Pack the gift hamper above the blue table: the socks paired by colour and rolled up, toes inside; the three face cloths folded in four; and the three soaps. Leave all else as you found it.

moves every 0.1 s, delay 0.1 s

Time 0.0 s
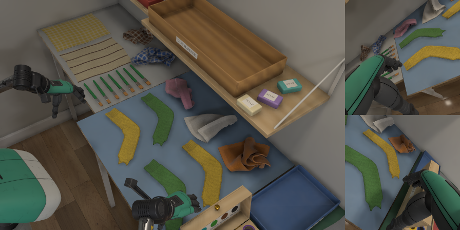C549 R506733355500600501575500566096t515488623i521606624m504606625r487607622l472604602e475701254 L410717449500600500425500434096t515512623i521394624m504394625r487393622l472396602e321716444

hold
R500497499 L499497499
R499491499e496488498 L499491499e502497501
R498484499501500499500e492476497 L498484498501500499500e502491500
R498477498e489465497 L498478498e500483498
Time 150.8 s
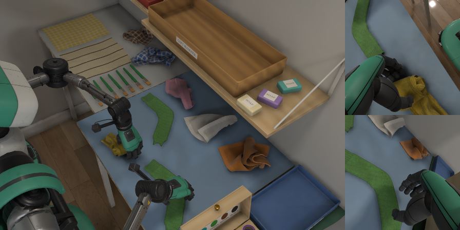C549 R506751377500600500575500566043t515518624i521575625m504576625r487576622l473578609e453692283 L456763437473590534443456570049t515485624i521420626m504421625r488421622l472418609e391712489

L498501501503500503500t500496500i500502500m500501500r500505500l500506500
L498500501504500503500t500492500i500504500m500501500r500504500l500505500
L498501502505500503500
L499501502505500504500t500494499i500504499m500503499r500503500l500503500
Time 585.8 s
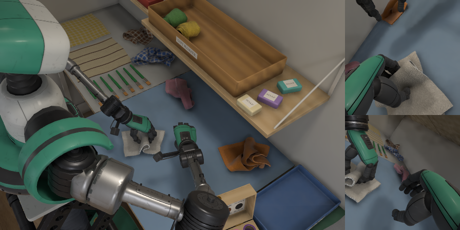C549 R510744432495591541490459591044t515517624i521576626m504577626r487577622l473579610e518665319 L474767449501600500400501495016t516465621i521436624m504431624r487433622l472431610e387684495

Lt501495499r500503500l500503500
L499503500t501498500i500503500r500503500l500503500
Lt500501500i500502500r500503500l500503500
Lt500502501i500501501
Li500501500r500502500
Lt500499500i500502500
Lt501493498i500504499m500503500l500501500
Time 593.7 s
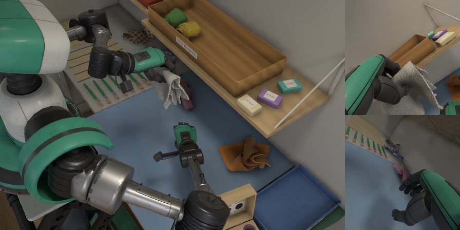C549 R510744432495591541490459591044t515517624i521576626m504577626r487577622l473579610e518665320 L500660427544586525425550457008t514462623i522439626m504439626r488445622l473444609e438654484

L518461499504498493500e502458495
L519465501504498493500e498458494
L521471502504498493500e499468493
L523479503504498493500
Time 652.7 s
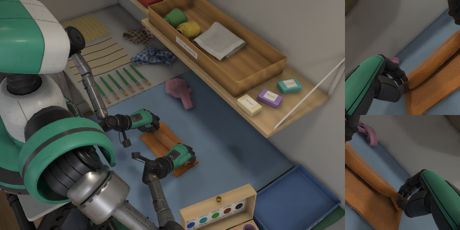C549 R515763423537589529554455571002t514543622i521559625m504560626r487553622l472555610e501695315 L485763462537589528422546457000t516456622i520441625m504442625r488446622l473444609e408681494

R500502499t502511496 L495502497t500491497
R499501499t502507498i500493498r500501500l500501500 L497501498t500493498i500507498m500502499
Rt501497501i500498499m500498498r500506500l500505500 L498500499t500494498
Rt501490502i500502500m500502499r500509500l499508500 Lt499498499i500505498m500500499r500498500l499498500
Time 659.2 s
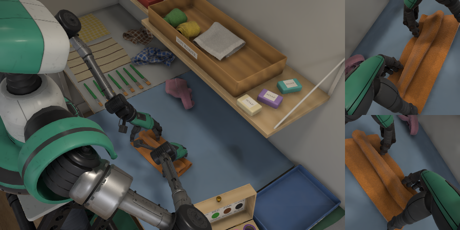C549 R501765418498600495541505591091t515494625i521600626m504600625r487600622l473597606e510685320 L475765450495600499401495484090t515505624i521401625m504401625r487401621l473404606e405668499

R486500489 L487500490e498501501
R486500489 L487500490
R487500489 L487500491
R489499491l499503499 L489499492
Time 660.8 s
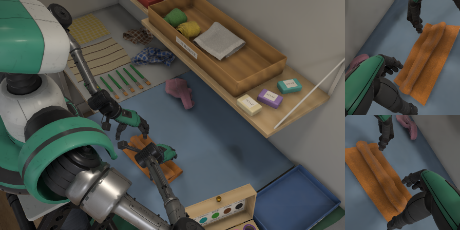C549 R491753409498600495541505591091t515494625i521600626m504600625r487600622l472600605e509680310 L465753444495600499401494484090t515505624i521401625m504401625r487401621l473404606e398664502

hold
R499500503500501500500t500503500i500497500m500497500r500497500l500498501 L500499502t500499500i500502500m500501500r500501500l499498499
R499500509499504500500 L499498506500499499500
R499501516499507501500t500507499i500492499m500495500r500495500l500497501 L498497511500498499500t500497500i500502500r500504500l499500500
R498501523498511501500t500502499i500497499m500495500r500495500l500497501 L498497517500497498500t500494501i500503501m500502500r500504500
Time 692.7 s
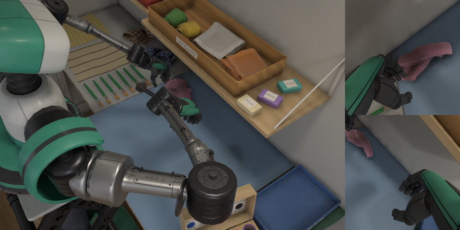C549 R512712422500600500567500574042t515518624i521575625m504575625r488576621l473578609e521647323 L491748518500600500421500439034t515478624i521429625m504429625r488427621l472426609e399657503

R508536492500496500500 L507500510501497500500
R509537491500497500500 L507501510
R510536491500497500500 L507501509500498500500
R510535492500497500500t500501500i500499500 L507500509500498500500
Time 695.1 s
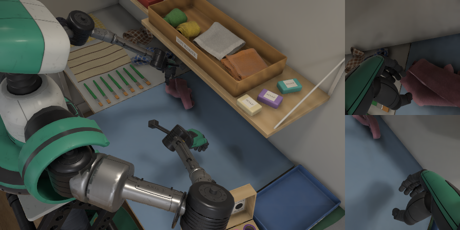C549 R518739416500600500560500580040t515519624i521574625m504574625r488575621l473577609e520656319 L501758532500600500471500404037t515479624i521427625m504427625r488427621l472424609e421667493

L502506504500494500500
L501505502500496500500
L500502502
L500501500500499500500
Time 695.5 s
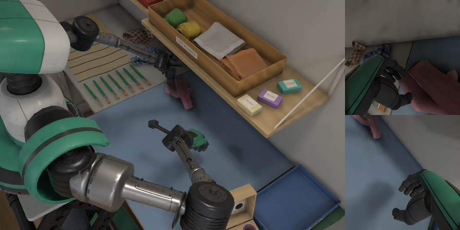C549 R518739416500600500560500580040t515519624i521574625m504574625r488575621l473577609e520656319 L502761534500600500479500402037t515479624i521427625m504427625r488427621l472424609e424669491

hold
L500500500
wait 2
L500501500
L500503501
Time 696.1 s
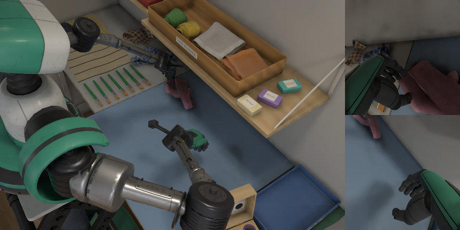C549 R518739416500600500560500580040t515519624i521574625m504574625r488575621l473577609e520656319 L502761534500600500480500402037t515479624i521427625m504427625r488427621l472424609e424670491

L499506501
L499508501501500500500l500501500
L500509501i500501500m500501500
L500509501
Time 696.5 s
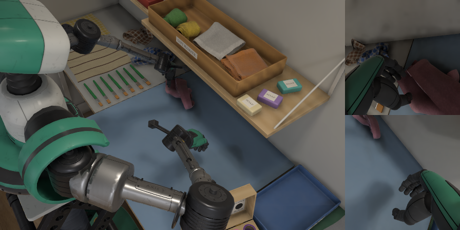C549 R518739416500600500560500580040t515519624i521574625m504574625r488575621l473577609e520656319 L501764534500600501480501402037t515479624i521427625m504427625r488427621l472425609e426672489

L500507501
L500505501
hold
R500500500
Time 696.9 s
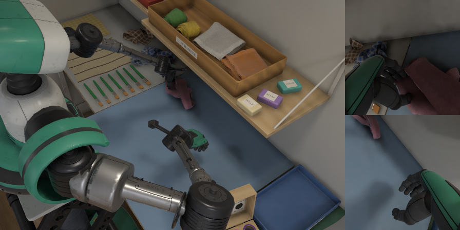C549 R518739416500600500560500580040t515519624i521574625m504574625r488575621l473577609e520656319 L501767535500600501480501402037t515479624i521428625m504428625r488427621l472425609e426674488

Lt500499500
Li500499500
hold
L499501500
L500502500
hold
L500502500m500499500
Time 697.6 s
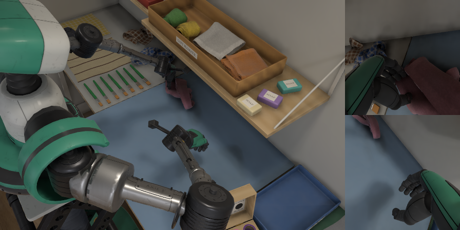C549 R518739416500600500560500580040t515519624i521574625m504574625r488575621l473577609e520656319 L502767535500600501480501402036t515479624i521428625m504428625r488427621l472425609e427674488

hold
L500503500t500497500i500501500m500502500r500503500l500503500
Lt501496500m500501500r500506500l500505500
Lt501490499i500504500m500502500
Lt502484496i500508499m500504499l500503500
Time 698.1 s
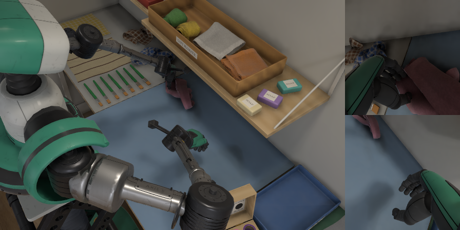C549 R518739416500600500560500580040t515519624i521574625m504574625r488575621l473577609e520656319 L502767535500600501480501402034t515477624i521428625m504429625r488431622l472429609e427674487

Lt501484496i500509498m500505499r500502500l500503500
Lt501488497i500507499m500505500r500503500l500503500
Li500505499m500504500r500503500l500503500
L499502499m500503500r500504500l500504500
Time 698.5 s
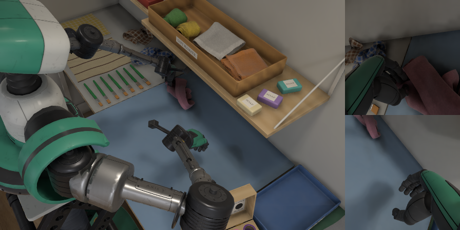C549 R518739416500600500560500580040t515519624i521574625m504574625r488575621l473577609e520656319 L502767535500600501480501402010t516460621i521437624m504434624r488434621l472432609e427674487

Lt499502501i500501500r500504500
L499503500t499505502i500499501l500503500
Lt499506502i500498501m500501501
Lt499505502r500501500
Lt499504501i500497501l500501500
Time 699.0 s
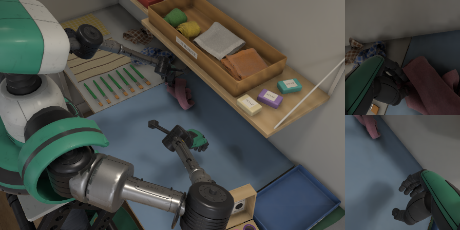C549 R518739416500600500560500580040t515519624i521574625m504574625r488575621l473577609e520656319 L502767535500600501480501402012t516464622i521439624m504436624r488439621l472437609e427674487

Lt499504501r500499500l500499500
Lt499505502m500501501r500497500l500497500
Lt500501501m500500501r500501500l501500500
L499503499t501493499i500501500m500501500
Lt501486496i500506499m500503499l500503500
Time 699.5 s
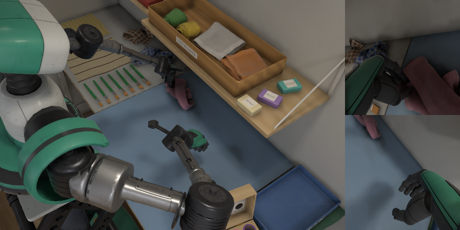C549 R518739416500600500560500580040t515519624i521574625m504574625r488575621l473577609e520656319 L502767535500600501480501402014t515466624i521438624m504436625r488438622l473436609e427674487

Lm500504499r500502500
Lt501491497i500505499m500504499l500502500
Lt500493498i500505499m500503500r500502500l500502500
Lm500503500
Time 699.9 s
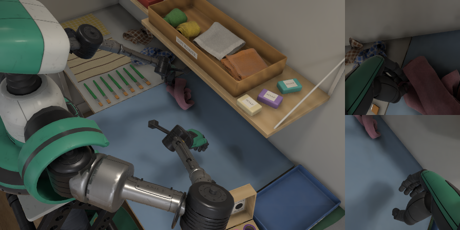C549 R518739416500600500560500580040t515519624i521574625m504574625r488575621l473577609e520656319 L501767535500600501480501402003t516458622i521441624m504439624r488441622l472438609e427674487

Lt500492497r500502500l500502500
Li500506498m500504499l500502500
Lt501491497r500502500
hold
Li500507498
Ll500501500
Lt500491496m500504499
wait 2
L499499498
L499494497
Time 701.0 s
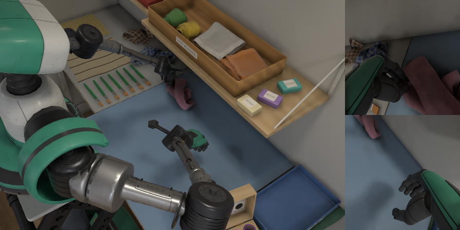C549 R518739416500600500560500580040t515519624i521574625m504574625r488575621l473577609e520656319 L501767535500600501480501402001t516457622i521441624m504441624r488444621l472443609e426674488

L498488495i499507498
L497483492r500501500
L496481490
L495482487
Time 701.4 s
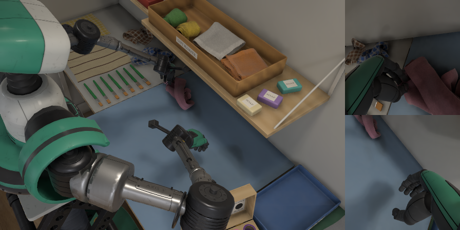C549 R518739416500600500560500580040t515519624i521574625m504574625r488575621l473577609e520656319 L500762532500600501480501402001t516457622i521441625m504442624r488445622l472443609e422669492

L494484484
L493486481
L492488476499500500500
L490489470e490489508
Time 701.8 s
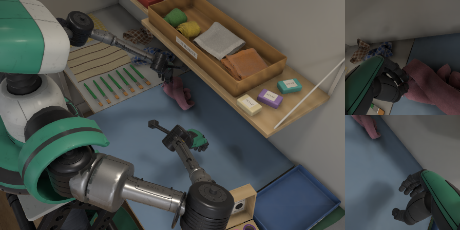C549 R518739416500600500560500580040t515519624i521574625m504574625r488575621l473577609e520656319 L498755525500600501480501402001t516457622i521441625m504442624r488445621l472443609e417665496

L488489465499499501500e492489506
L487490462e492492505
L487489462e493493504
L487489462
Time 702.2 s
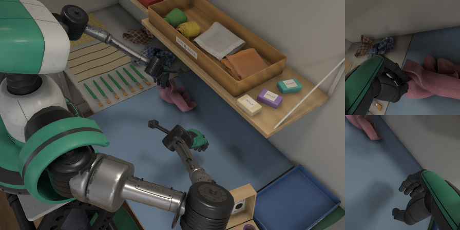C549 R518739416500600500560500580040t515519624i521574625m504574625r488575621l473577609e520656319 L494751512500600501481501402001t516457622i521441625m504442624r488445621l472443609e414662498

L489486464499499500500
L489486466
L490483468499499501500t501490496
L490481470499498501500
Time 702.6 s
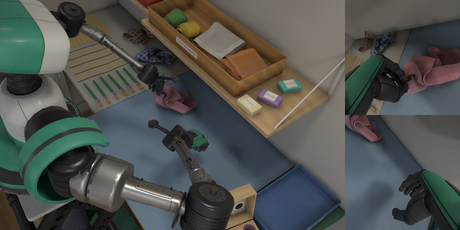C549 R518739416500600500560500580040t515519624i521574625m504574625r488575621l473577609e520656319 L488745495500600500481500402001t516457622i521441625m504442624r488445621l472443609e412660500

L490479470e503492500
L490477470500498500500i500508498l500501500e504490500
L491475471500498500500
L492474473500498501500
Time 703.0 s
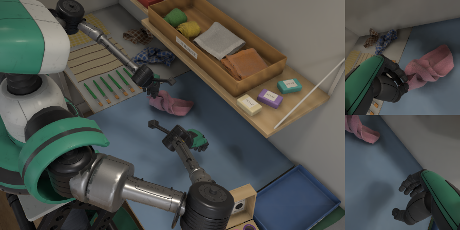C549 R518739416500600500560500580040t515519624i521574625m504574625r488575621l473577609e520656319 L484736483500600500484500401001t516457622i521441625m504442624r488445621l472443609e413656500

L493473475499498501500m501503499
L494473478499498500500
L496472481500498500500t501489496r500501500
L497471483500498501500e507488498
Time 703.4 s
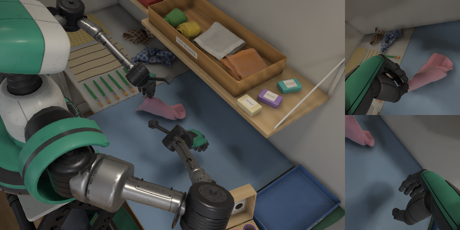C549 R518739416500600500560500580040t515519624i521574625m504574625r488575621l473577609e520656319 L482724473501600499487499401001t516458622i521442625m504442624r488445621l472444609e415653499

L498469485500497501500e509485497
L499467487500497500500m500504499e509480496
L499466489500497500500l500501500e506472497
L499464491i499508497e507464494
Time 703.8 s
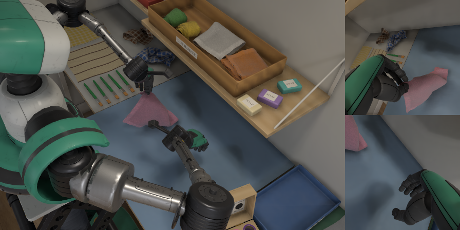C549 R518739416500600500560500580040t515519624i521574625m504574625r488575621l473577609e520656319 L481711466500600500491500400001t516457622i521441625m504442625r488446621l472444609e418645498

L499466493500497501500e505463493
L500469494500497501500e503465492
L502468496e500464491
L501474497500498501500e498470492
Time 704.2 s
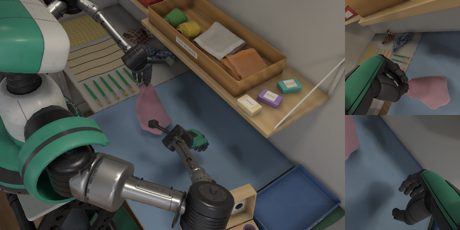C549 R518739416500600500560500580040t515519624i521574625m504574625r488575621l473577609e520656319 L481697463500600500495500400001t516457622i520441625m504442625r488446621l472445609e419629495

L502472499e497471491
L501474499500498500500e496475492
L501475499e495476491
L501476499500499500500e495476490
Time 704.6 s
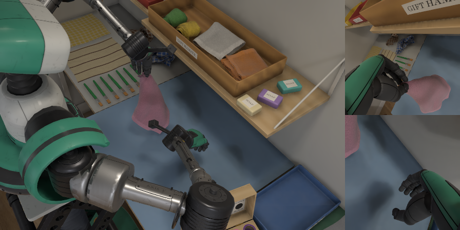C549 R518739416500600500560500580040t515519624i521574625m504574625r488575621l473577609e520656319 L481686463500600500497500400001t516457622i520441625m504442625r488446621l472445609e418618491

L501481500e495481492
L500486500500499501500e496486494
L500493500e498493497
Le499497499
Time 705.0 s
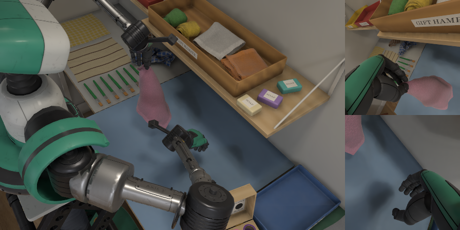C549 R518739416500600500560500580040t515519624i521574625m504574625r488575621l473577609e520656319 L481678462499600500498500400001t516457622i520441625m504442625r488446621l472445609e416612488

hold
hold
hold
hold
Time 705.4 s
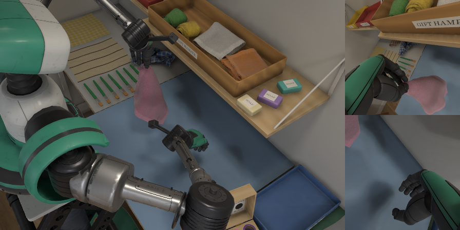C549 R518739416500600500560500580040t515519624i521574625m504574625r488575621l473577609e520656319 L482678462499600500498500400001t516457622i520441625m504442625r488446621l472445609e416612488

hold
hold
hold
hold
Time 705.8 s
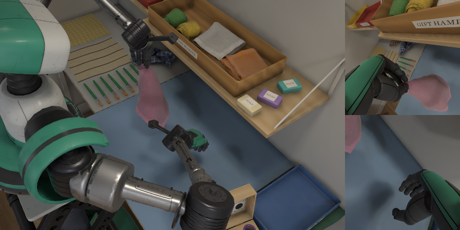C549 R518739416500600500560500580040t515519624i521574625m504574625r488575621l473577609e520656319 L482678462499600500498500400001t516457622i520441625m504442625r488446621l472445609e416612488

hold
hold
hold
hold
